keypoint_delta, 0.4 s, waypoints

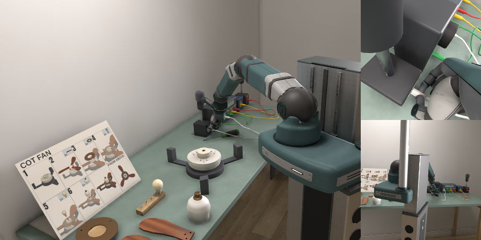R 100 715 1612, -49 86 -14, 48 40 78, 0, tips 16 36 106, 19 55 109, 7 45 62. Base. Camera 746, -4 37 93, 100 10 0

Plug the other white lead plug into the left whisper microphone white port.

R489498505500500499500500499t506524484i506477481m500500500
